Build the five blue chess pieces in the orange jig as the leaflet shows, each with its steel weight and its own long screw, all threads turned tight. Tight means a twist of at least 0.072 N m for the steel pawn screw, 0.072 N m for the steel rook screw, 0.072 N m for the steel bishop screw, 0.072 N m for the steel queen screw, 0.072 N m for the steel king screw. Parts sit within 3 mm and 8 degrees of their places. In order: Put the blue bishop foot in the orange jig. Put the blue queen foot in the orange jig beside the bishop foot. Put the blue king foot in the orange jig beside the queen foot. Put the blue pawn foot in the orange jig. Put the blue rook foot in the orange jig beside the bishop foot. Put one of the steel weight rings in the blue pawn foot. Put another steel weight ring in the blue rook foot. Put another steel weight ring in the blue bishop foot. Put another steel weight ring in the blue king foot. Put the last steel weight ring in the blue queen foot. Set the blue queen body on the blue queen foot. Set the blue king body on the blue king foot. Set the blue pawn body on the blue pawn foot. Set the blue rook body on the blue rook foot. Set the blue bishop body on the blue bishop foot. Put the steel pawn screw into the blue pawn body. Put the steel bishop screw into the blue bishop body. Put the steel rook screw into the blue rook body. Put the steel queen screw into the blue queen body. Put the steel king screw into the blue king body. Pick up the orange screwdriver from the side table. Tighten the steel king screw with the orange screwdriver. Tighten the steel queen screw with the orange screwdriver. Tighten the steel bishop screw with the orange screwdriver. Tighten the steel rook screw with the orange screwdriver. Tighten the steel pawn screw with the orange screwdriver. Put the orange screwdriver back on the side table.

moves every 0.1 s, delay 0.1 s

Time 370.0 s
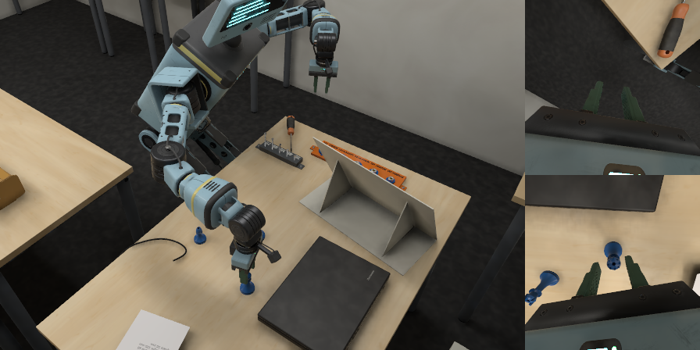C543 R490770436500600500465500406044e436712490 L560758653500600500400500510034e554709729

R500512500
R500505500
hold
hold
R500500500500500500460
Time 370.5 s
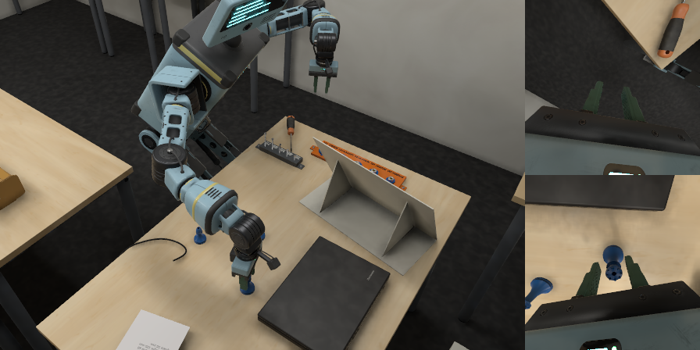C543 R489776436500600500465500406044e436714490 L560758653500600500400500510034e554709729

R500500500500500500460
R500500500500500500464
hold
hold
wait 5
R500492500
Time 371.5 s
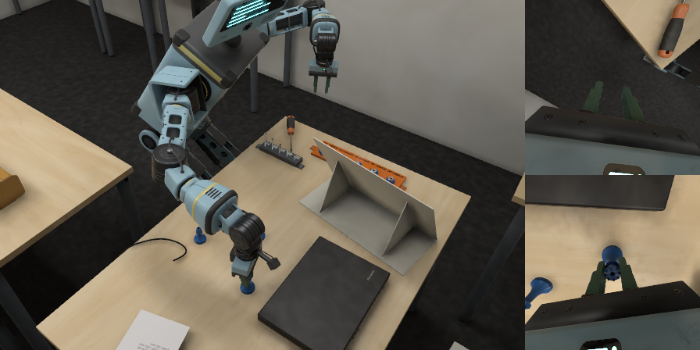C543 R489776436500600500465500406024e436714490 L560758653500600500400500510034e554709729

R500481500
R500468500
R500459500
R502455504
R504455510500499501500e500484502
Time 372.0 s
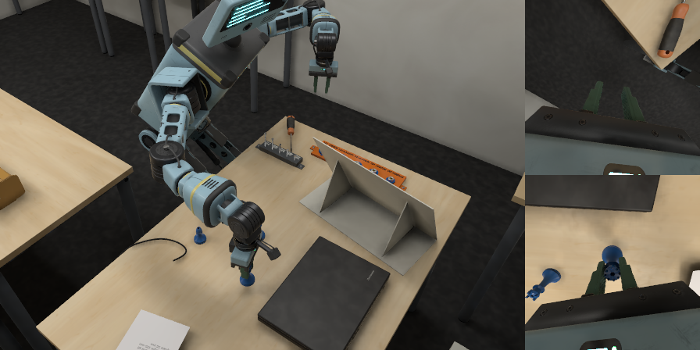C543 R489763436500600500465500406024e435710490 L560758653500600500400500510034e554709729

R507460521500498501500
R511466532500497500500
R514476541500496500500
R516483547500496500500
R517487550501496500500
